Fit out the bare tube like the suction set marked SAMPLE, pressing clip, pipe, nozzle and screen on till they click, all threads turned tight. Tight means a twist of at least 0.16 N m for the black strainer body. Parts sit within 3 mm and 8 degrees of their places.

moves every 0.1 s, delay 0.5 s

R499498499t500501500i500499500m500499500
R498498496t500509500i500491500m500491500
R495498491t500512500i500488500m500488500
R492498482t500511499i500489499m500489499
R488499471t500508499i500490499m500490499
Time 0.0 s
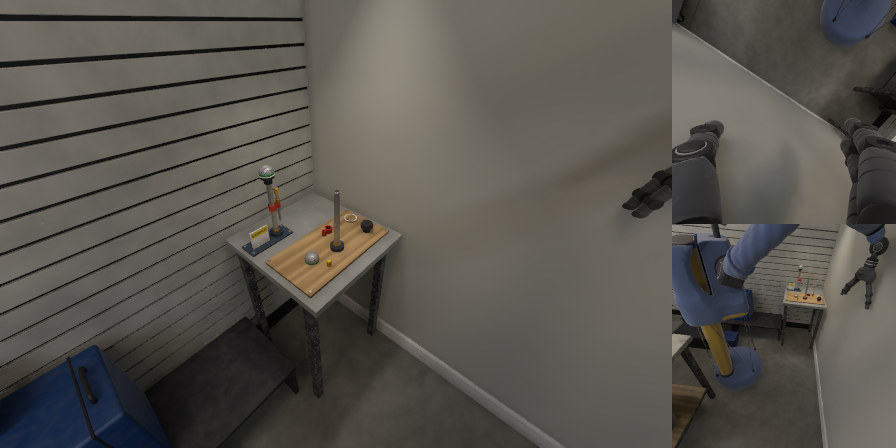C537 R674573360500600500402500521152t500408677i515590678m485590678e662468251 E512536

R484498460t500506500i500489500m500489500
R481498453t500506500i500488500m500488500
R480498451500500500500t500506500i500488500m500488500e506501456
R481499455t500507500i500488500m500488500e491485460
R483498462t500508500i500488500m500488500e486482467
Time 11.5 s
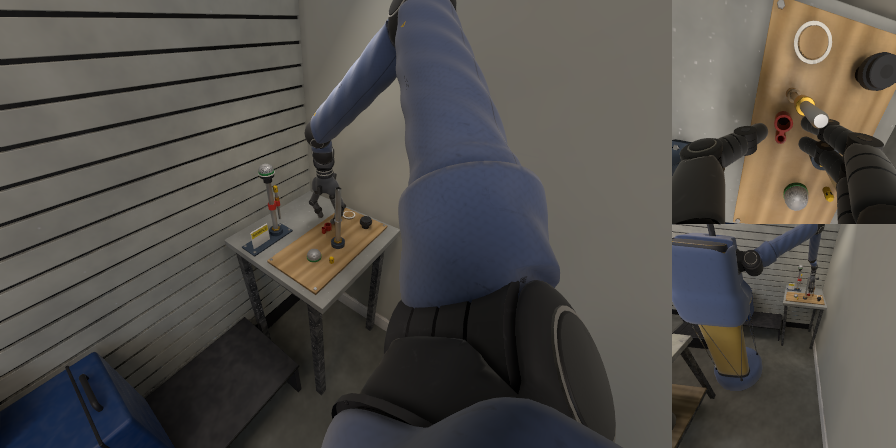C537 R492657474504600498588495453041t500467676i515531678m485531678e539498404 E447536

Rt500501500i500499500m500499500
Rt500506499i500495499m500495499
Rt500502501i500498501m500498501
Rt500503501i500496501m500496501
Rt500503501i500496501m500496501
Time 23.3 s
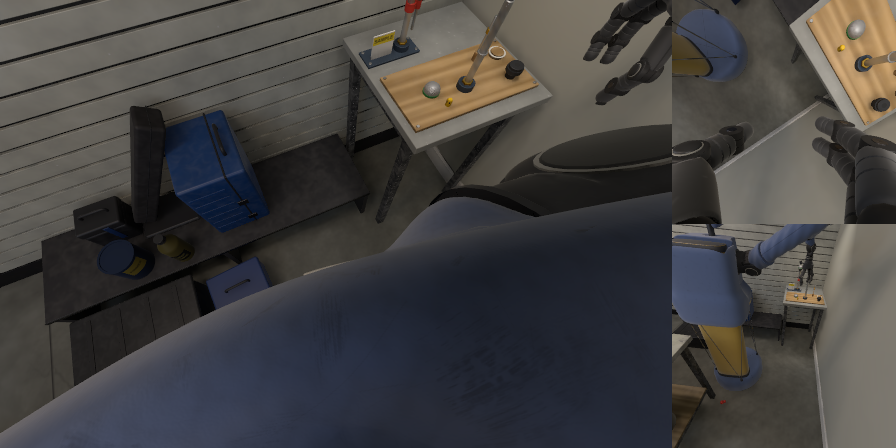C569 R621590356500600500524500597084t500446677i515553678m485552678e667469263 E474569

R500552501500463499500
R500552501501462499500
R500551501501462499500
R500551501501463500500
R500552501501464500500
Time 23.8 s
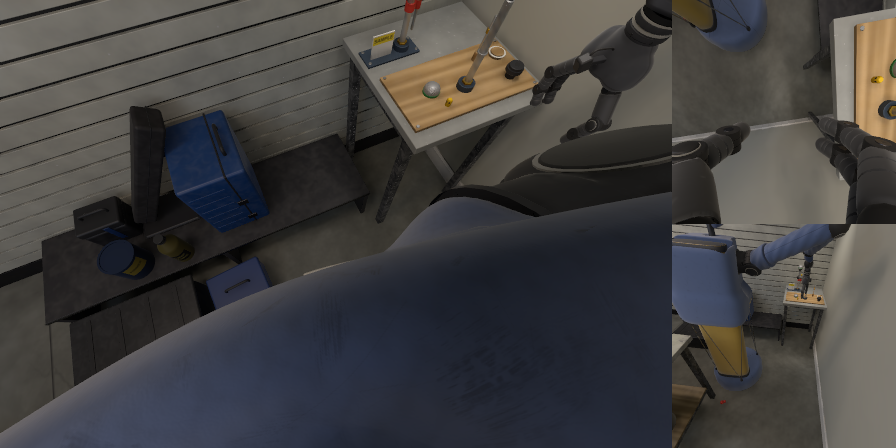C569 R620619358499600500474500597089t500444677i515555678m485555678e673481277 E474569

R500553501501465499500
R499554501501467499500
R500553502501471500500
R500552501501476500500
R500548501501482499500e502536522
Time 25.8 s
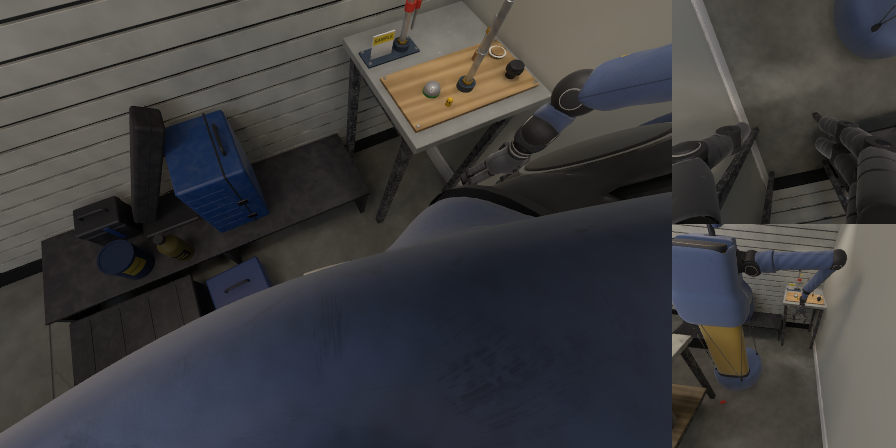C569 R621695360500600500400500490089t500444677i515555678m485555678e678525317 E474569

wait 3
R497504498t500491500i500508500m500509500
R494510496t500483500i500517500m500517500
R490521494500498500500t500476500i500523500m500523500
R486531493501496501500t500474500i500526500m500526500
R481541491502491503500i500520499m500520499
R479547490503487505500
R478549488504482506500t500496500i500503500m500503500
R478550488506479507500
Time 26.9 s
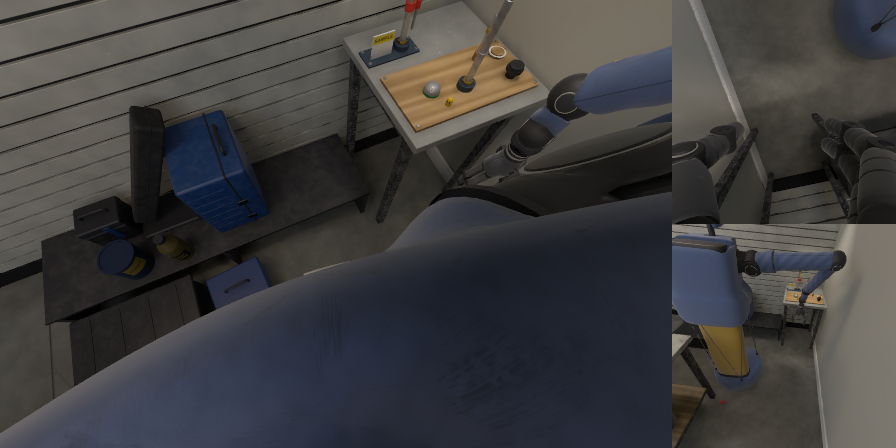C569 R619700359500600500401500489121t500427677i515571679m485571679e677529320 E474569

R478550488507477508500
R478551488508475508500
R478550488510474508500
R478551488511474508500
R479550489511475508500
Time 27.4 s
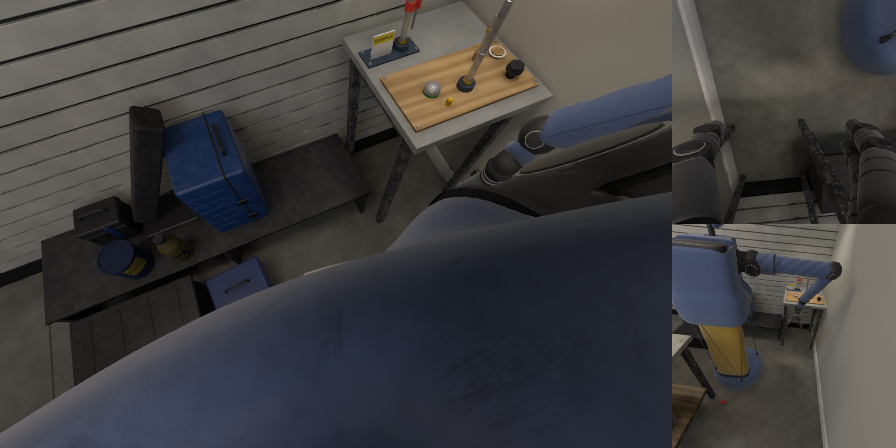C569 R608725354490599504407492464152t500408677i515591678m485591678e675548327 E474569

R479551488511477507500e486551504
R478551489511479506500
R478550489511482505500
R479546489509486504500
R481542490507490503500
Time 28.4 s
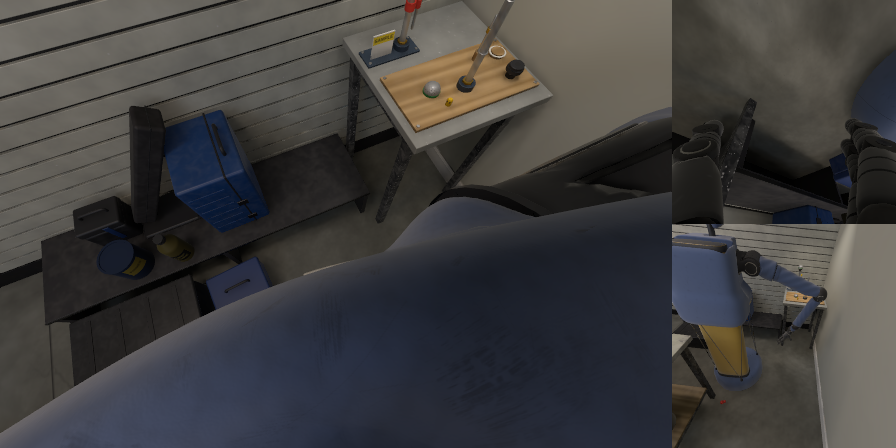C569 R584778344460591515461498408152t500407677i515591678m485591678e661599331 E474569

hold
hold
hold
hold
hold
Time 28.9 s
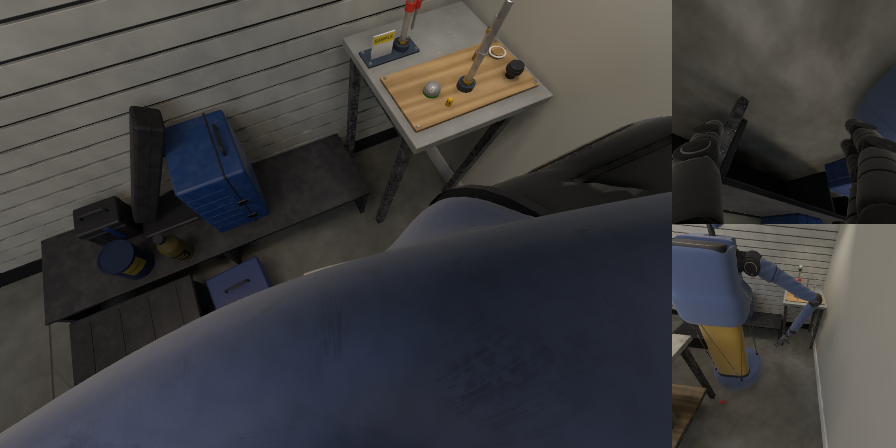C569 R581788342460590516463500407152t500407677i515591678m485591678e657608330 E474569

hold
R500499500
hold
R500499500
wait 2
R502493500
R503486500
R506475500501499499500e508479505
R508465500501497499500
R512455502501495498500
R514449501501492497500
R514444501502489496500
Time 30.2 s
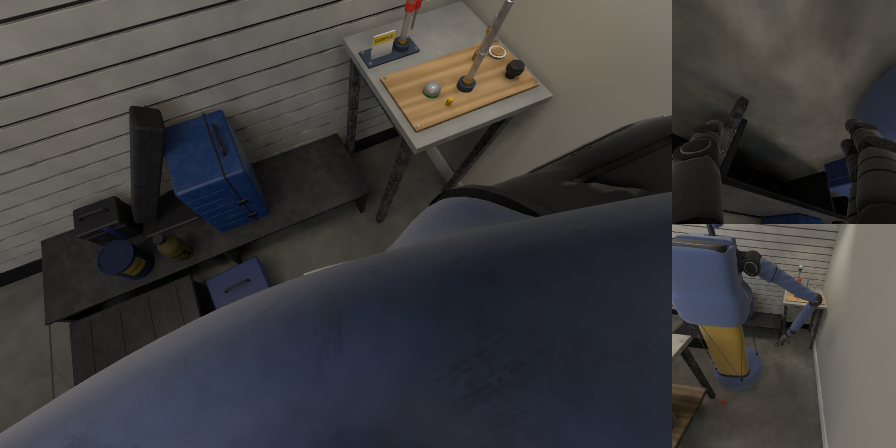C569 R581786342460590516464500407152t500407677i515591678m485591678e657607330 E474569

R513444501502487496500
R513444501502484495500
R513444501502482495500
R514443502502480494500
R514444502502478494500
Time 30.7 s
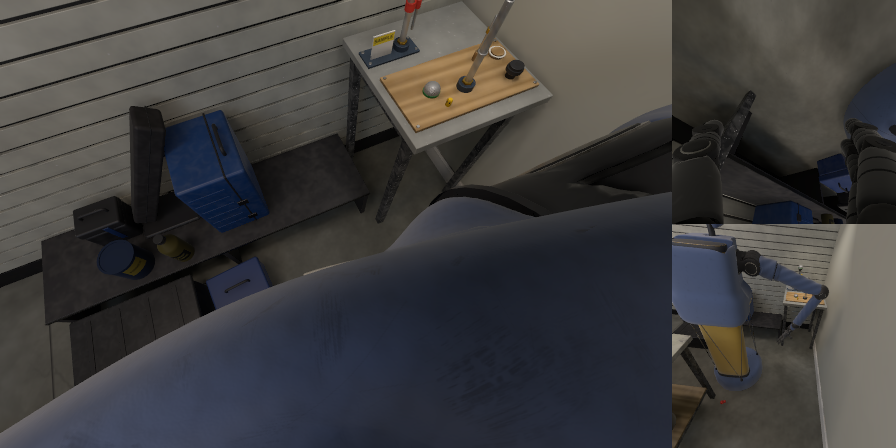C569 R588762343463592514474504403152t500407677i515591678m485590678e667584331 E474569

R513444502501477494500
R513444501501476493500
R514444501500474493500
R514444501500473494500e506457482
R513444503499472495500
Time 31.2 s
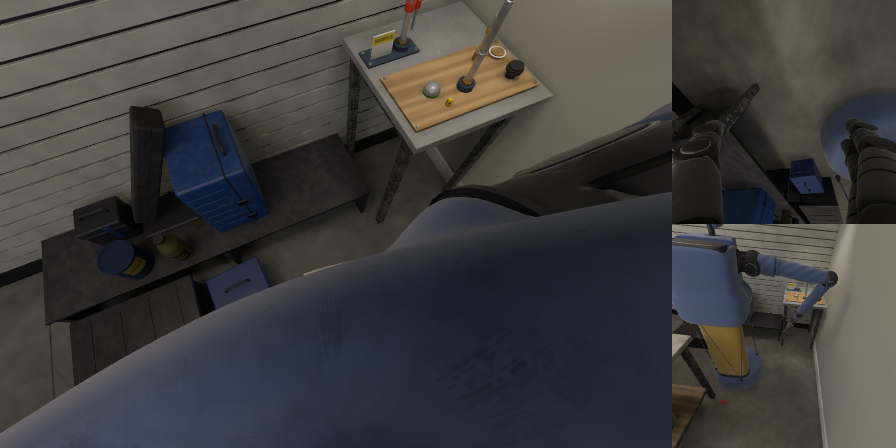C569 R594736343468594508504510401152t500407677i515591678m485590678e673561329 E474569

R513444502499472495500
R514444502498472496500
R514444502497472496500
R513444502497472497500
R513444501496473497500e499471485
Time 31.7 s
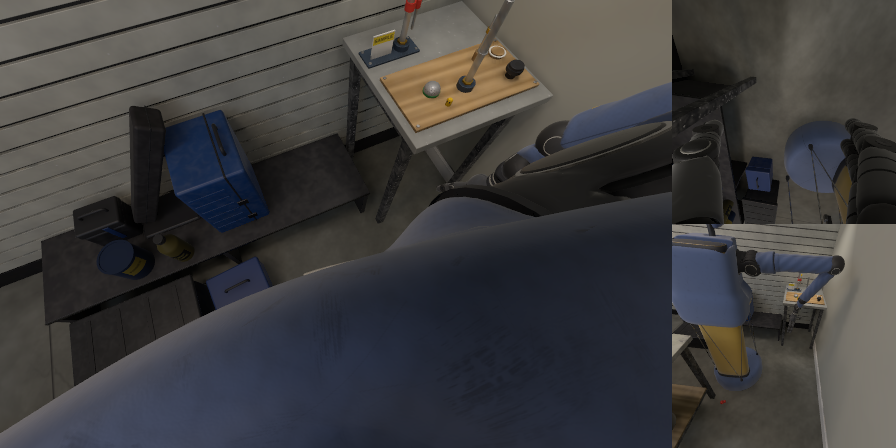C569 R602707344478598498548509413152t500407677i515591678m485590678e677534322 E474569

R513444501496474498500e499473483
R513444502496475499500
R514444501495477499500
R514444502495478499500
R513445502495480500500
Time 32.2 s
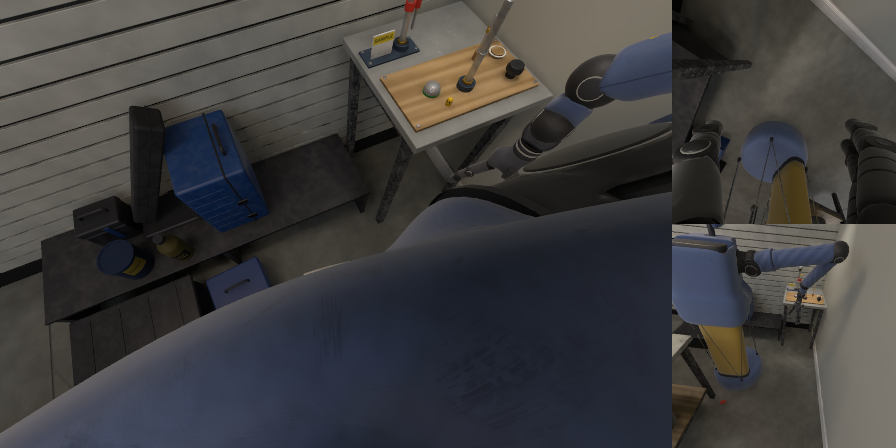C569 R610675344490598486587502451152t500407677i515591678m485590678e677511310 E474569

R513444501495482500500
R514444501495485500500e492472484
R514445501496487500500e492473483
R513448501497490500500
R511453501497494500500
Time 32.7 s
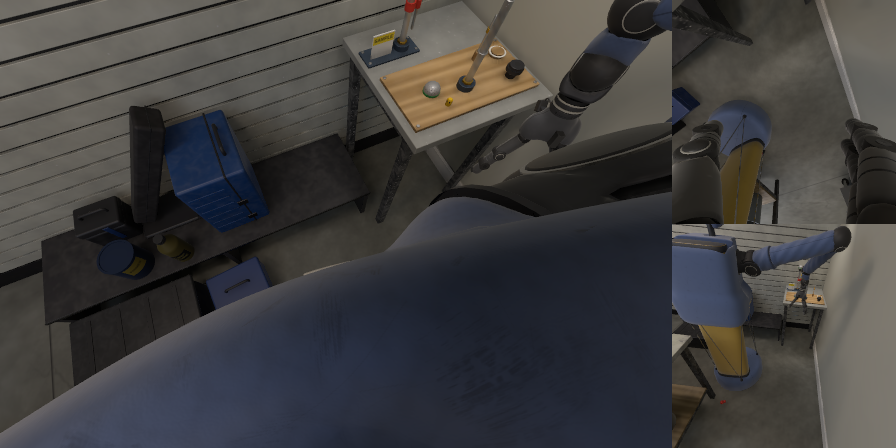C569 R617649345498598478599499487152t500407677i515591678m485590678e675497303 E474569

R509462501497497501500e484470490
R507470500498498500500e480466495
R504479500e484474498
R502486500
R501494500500500501500
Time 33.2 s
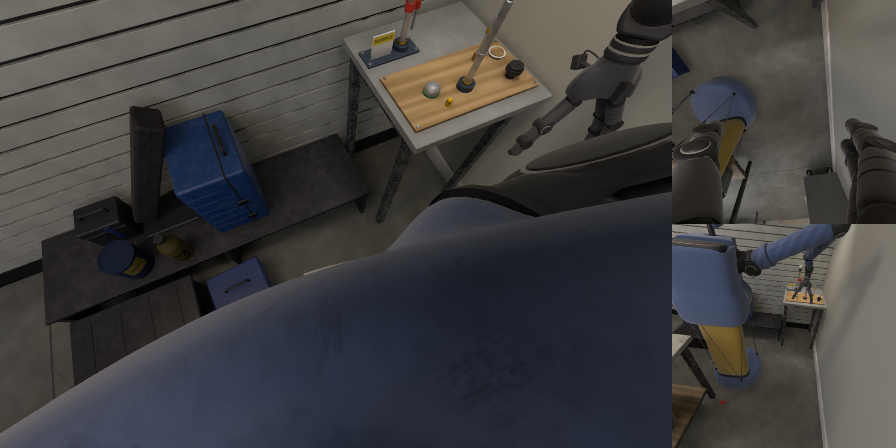C569 R625622346504596473599499511152t500407677i515591678m485590678e671481292 E474569

hold
R500499499
hold
hold
hold
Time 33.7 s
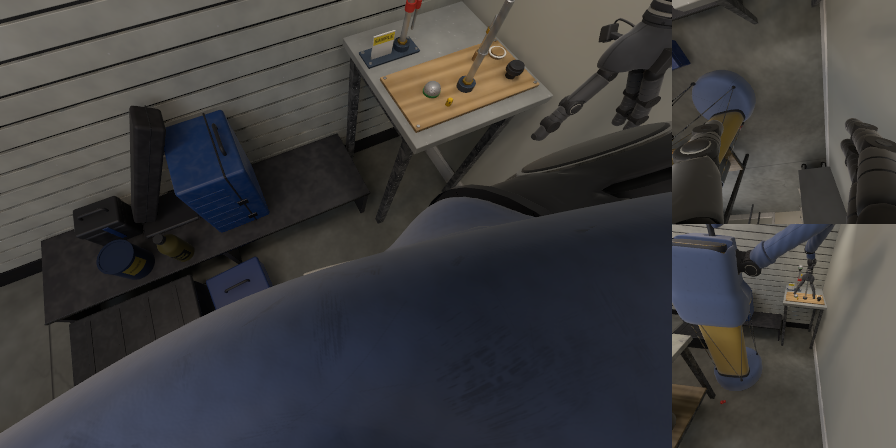C569 R628610346504596471599500513152t500407677i515591678m485590678e663467288 E474569

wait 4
B500500498
B500500492
B500500483
B500500474
B500500464
B500500455
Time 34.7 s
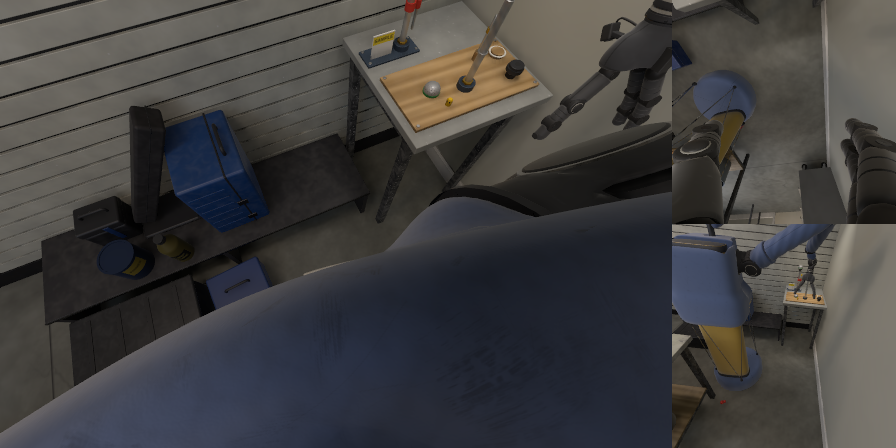C569 R628610346504596471599500513152t500407677i515591678m485590678e663467287 E474569

B500500448
B500500441
B500500434
B500500428
B500500423
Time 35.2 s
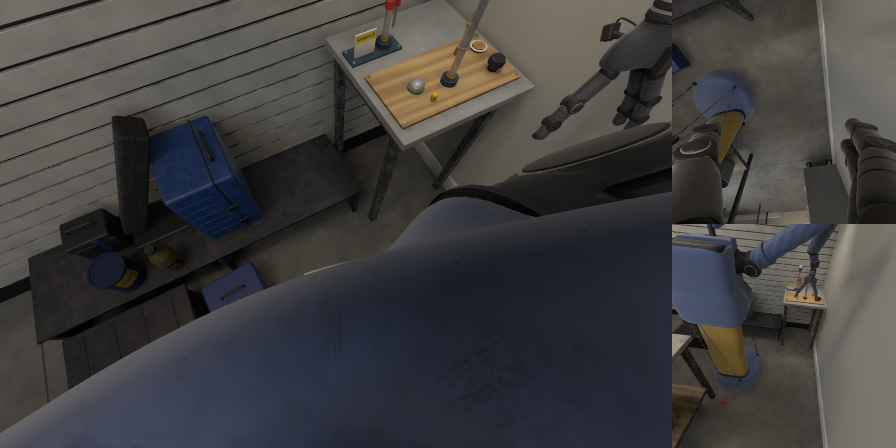C569 R628610346504596471599500513152t500407677i515591678m485590678e665467284 E474569

B500500420
B500500418
B500500416
B500500415
B500500416
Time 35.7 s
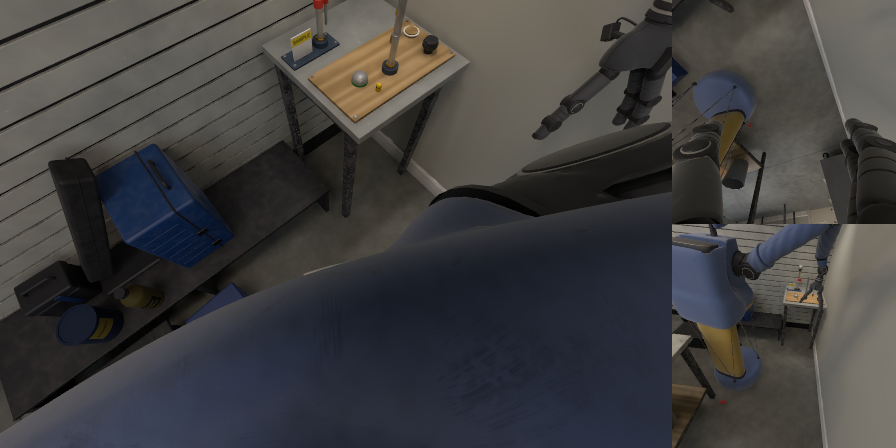C569 R628610346504596471599500513152t500407677i515591678m485590678e663467287 E474569

B500500418
B500500422
B500500426
B500500429
B500500435
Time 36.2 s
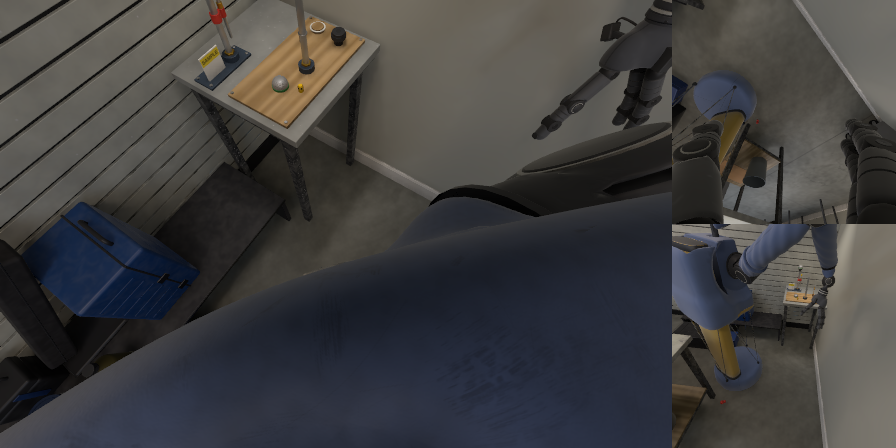C569 R628610346503596471599500513152t500407677i515591678m485590678e663467287 E474569

B500500443
B500500451
B500500459
B500500467
B500500476
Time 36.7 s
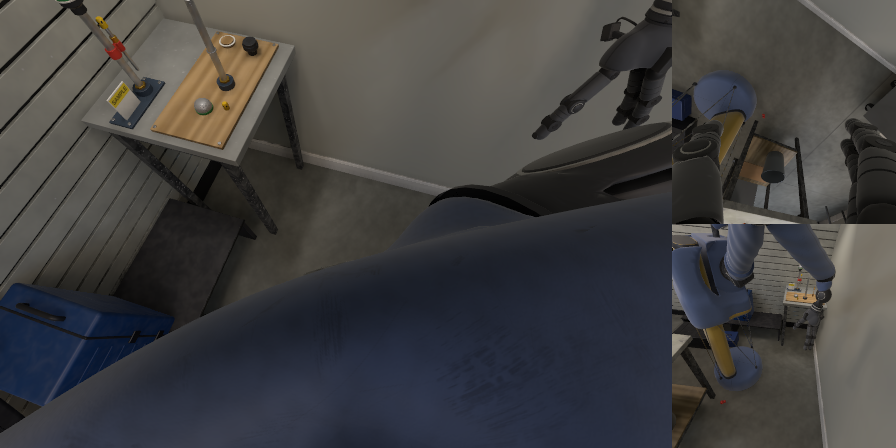C569 R628610346503596471599500513152t500407677i515591678m485590678e663467287 E474569

B500500486
hold
hold
hold
hold
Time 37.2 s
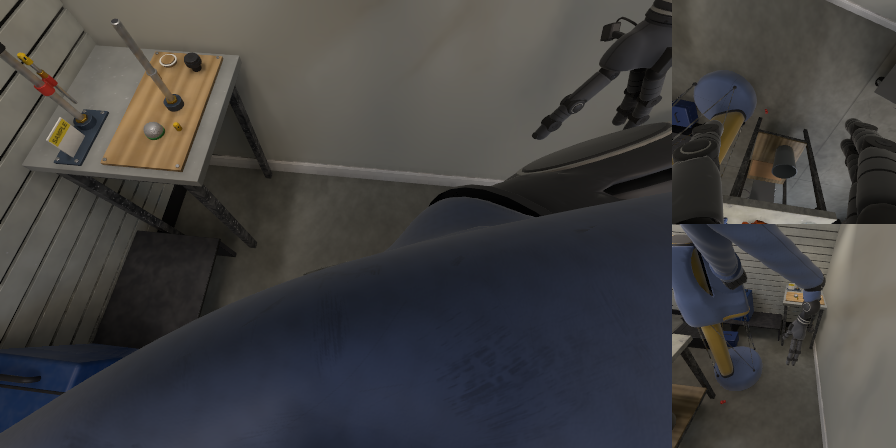C569 R628610346503596471599500513152t500407677i515591678m485590678e663467287 E474569

hold
R500504497t500506500i500494500m500494500
R500510495500501500500t500513500i500488500m500488500
R501521491501502499500t500511499
R502530487501503499500t500509499i500490499m500490499
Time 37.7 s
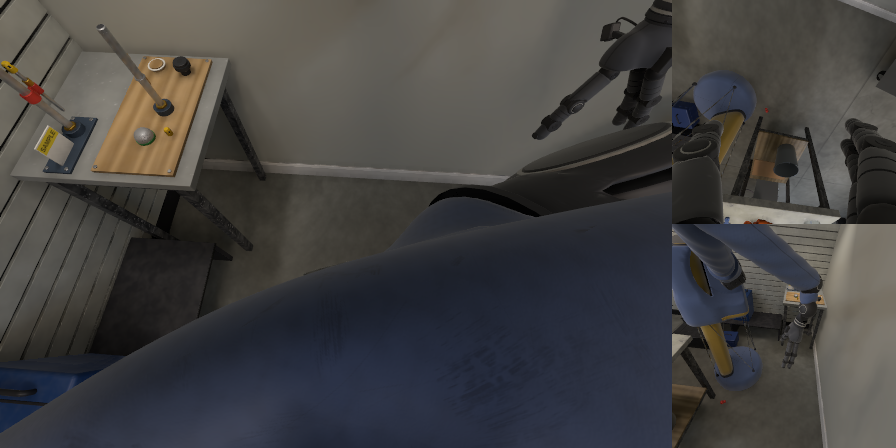C569 R628610346504596471599500513152t500407677i515591678m485590678e663467287 E474569

R502540482501504499500t500507499i500490499m500490499
R502546478502505499500t500506500i500489500m500489500
R502549475502505498500t500506500i500488500m500488500
R501549474502506498500t500507500i500488500m500488500
R500548473503506498500t500507500i500488500m500488500
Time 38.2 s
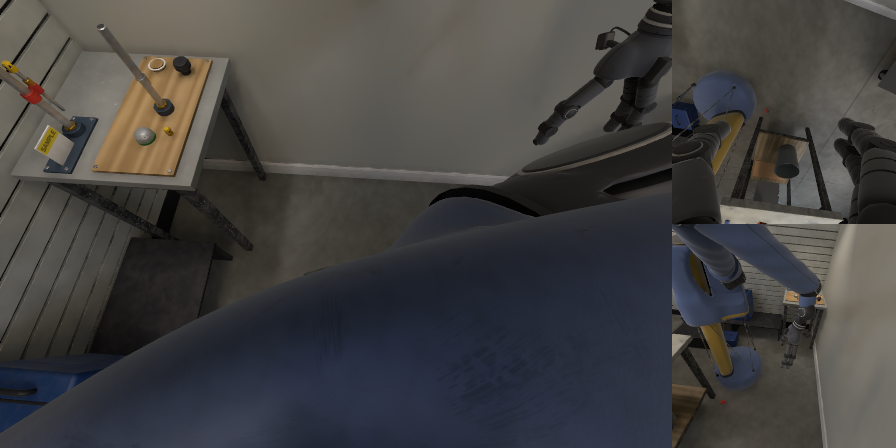C569 R628615344504596471599500512138t500419677i515580679m485579679e665469288 E474569

R500547472503506498500t500508500i500488500m500488500
R499546471503507498500t500508500i500488500m500488500
R499546470503508498500t500509500i500488500m500488500e510526509
R498545468503508498500t500509500i500495500m500495500
R498544468503508498500t500510500i500495500m500495500
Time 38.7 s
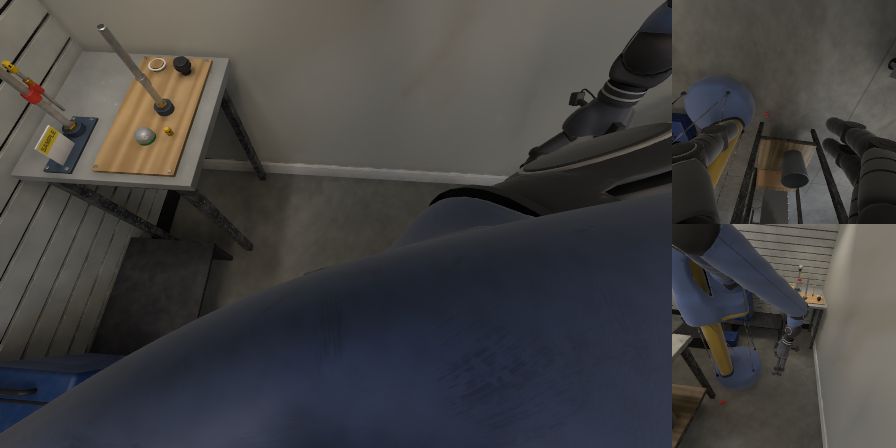C569 R629640334503596472600497503111t500429677i515563678m485563678e670480293 E474569

R497544467503508498500t500509500
R497544466503508498500t500510500
R496542465503508499500t500502500i500496500m500496500
R496542465503509499500t500502500i500499500m500499500
R495542464503510498500t500503500i500498500m500498500
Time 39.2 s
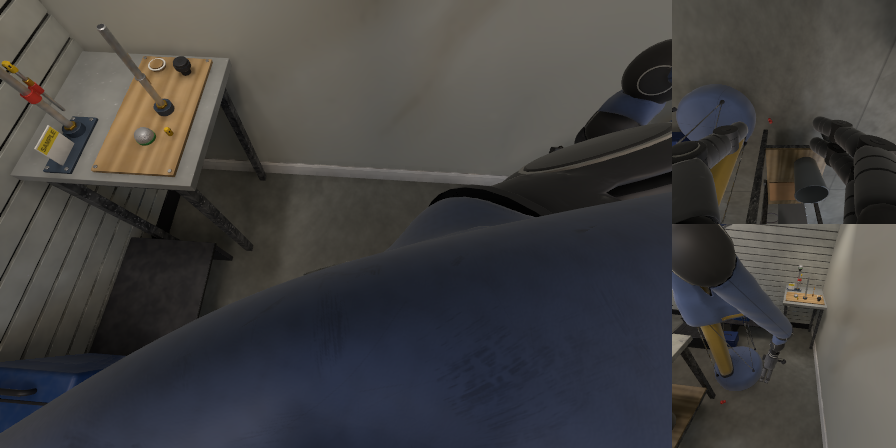C569 R629666319503597476599494490081t500442677i515546678m485546678e675493299 E474569

R495541464503509498500t500509498i500495499m500495499
R494541464503509498500t500502500i500501500m500501500
R494541463503510499500
R494541462503510499500
R494540462503509499500t500499500m500502500
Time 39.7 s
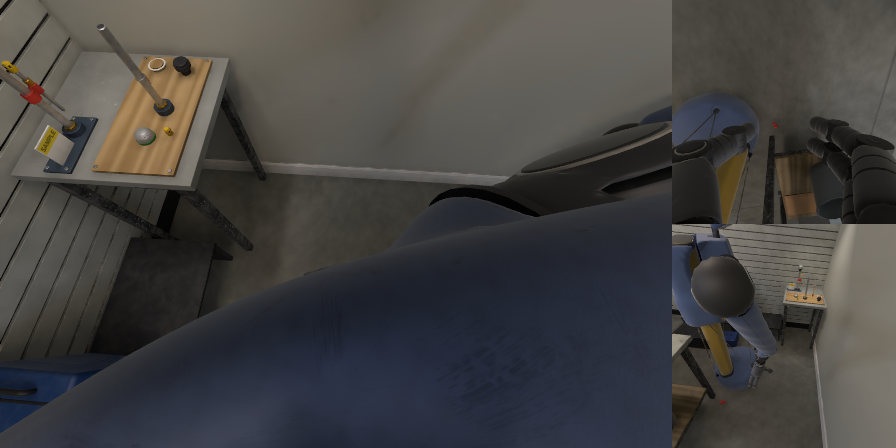C569 R627690301502598480596492474068t500452677i515542678m485542678e678509308 E474569

R493540462503509499500
R493540462503510499500
R492540462503510499500
R492540462503510499500
R492540462503510499500e486567505
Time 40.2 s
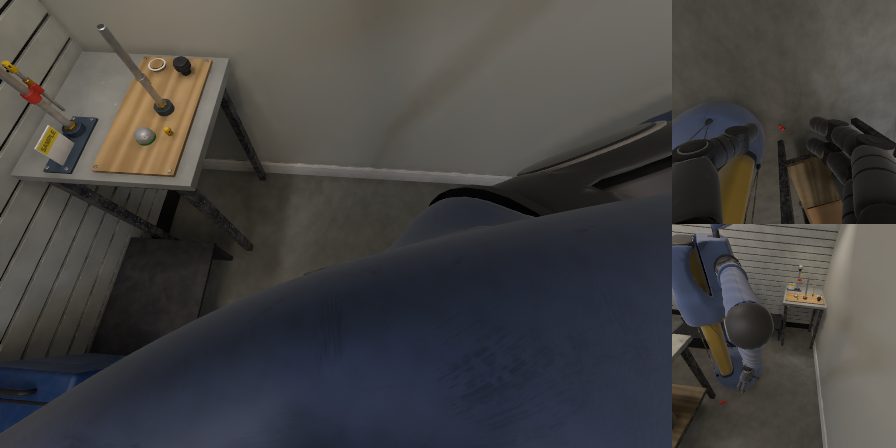C569 R625713282502599484590491457065t500455677i515543678m485542678e678533319 E474569

R491540462503509499500
R491541463503509499500
R491541462502509499500
R491541463502509499500
R490541464503509499500
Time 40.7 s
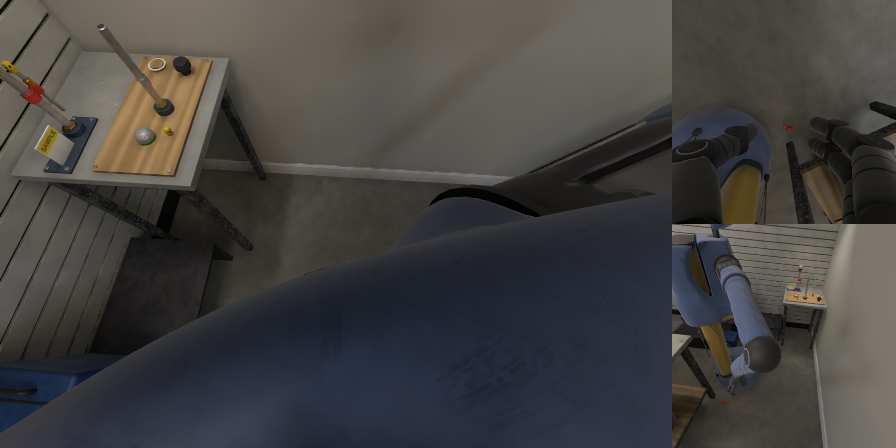C569 R620737261501599488579492440065t500455677i515543678m485543678e673572325 E474569

R490541464503509499500
R491541465502509499500e479554478
R491542465502508499500
R490543466502508499500
R490543468502508499500
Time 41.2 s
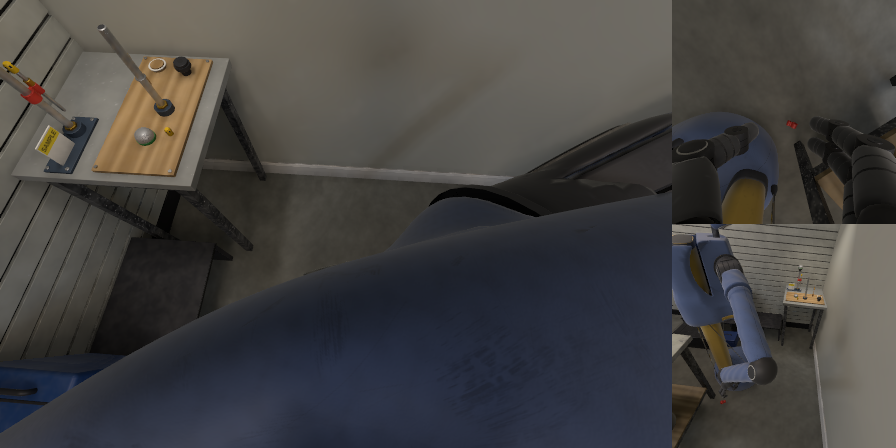C569 R616757243500600491569494428066t500455677i515543678m485543678e666599322 E474569

R490544469502507499500
R490546470502507500500
R491546471501506500500
R491547474501506499500e473535468
R491547477501506499500
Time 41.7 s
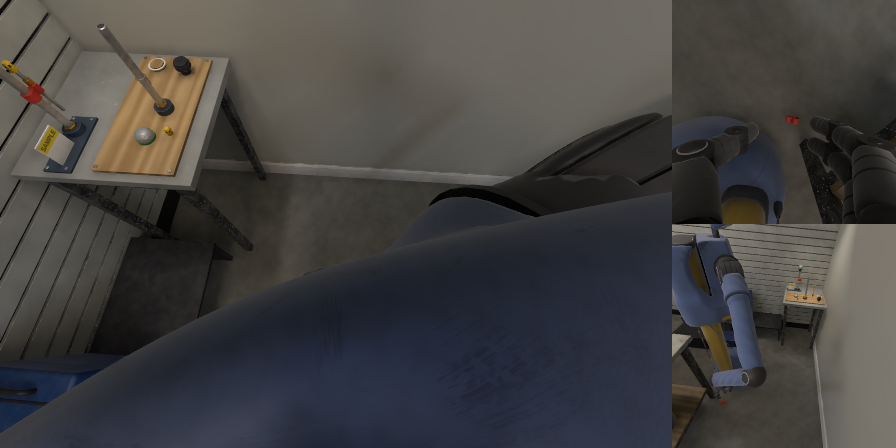C569 R612780225500600495557496418066t500455677i515543678m485543678e655627309 E474569

R491545480501505500500
R493541484501504499500
R495533488500503499500
R495526493500502499500
R498516495
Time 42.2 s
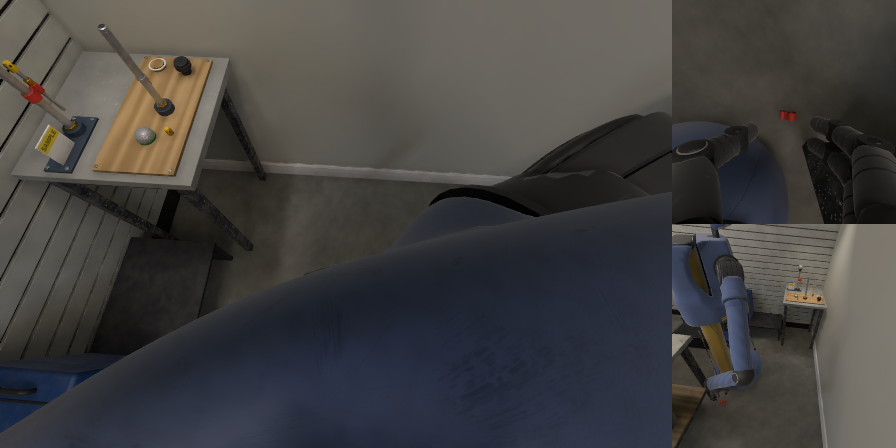C569 R607805210500600499546499411066t500455677i515543678m485543678e643647291 E474569

R498509497500501500500
R500504500
hold
R499499500
hold
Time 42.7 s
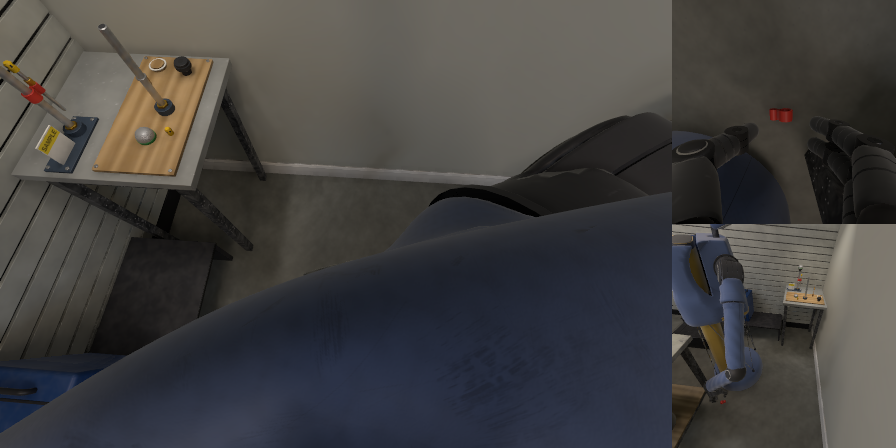C569 R604826203500600500540500408066t500455677i515543678m485543678e631660276 E474569

hold
hold
hold
hold
hold
R500499501
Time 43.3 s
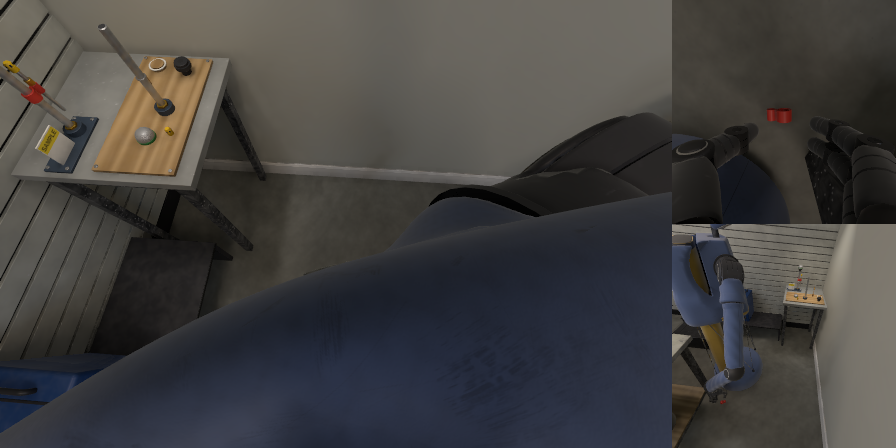C569 R603829202500600500539500408066t500455677i515543678m485543678e629661274 E474569

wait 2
R500499500
hold
R500500500t500501500i500499500m500499500
R500503501
R499507501500499500500
R497515502500497500500
R496521504500496499500
R496522505500495499500
R496519503
R498513503500498500500
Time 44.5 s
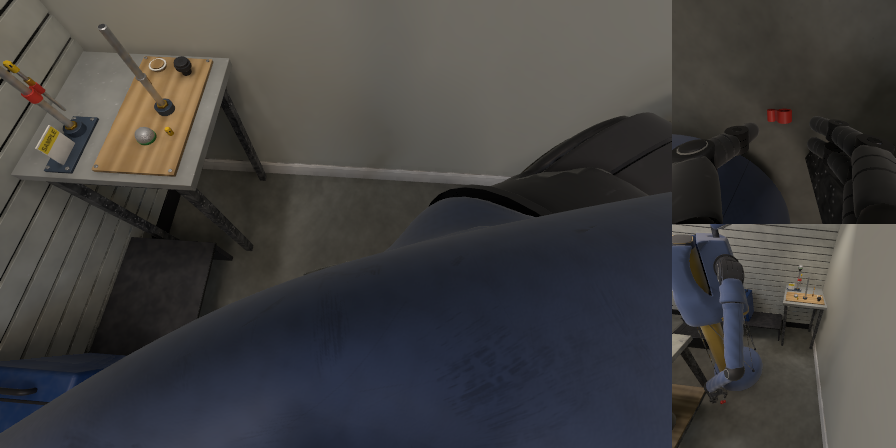C569 R603829202500600500539500408065t500455677i515543678m485543678e629661274 E474569

R499507501
R500503501
hold
hold
hold
